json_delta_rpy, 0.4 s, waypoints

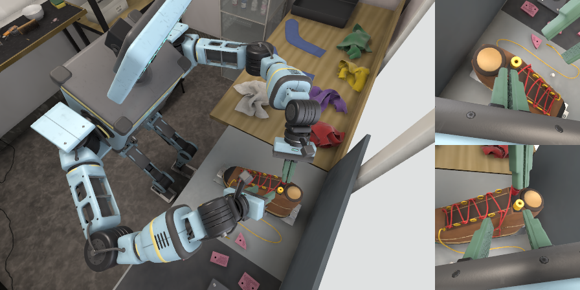R 635 -74 230, 29 72 -63, 90 2 44, 45. L 675 9 220, 22 -56 -80, -94 -35 -2, 3. Base. Camera 652 -301 876, -29 40 -87, 84 54 -4

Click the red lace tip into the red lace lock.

{"right": {"position": {"x": 1.2, "y": 0.0, "z": -0.4}}, "left": {"position": {"x": -0.4, "y": 0.2, "z": -2.9}, "rotation": {"roll": 0.8, "pitch": 0.9, "yaw": -0.1}, "grip": 0.00}}
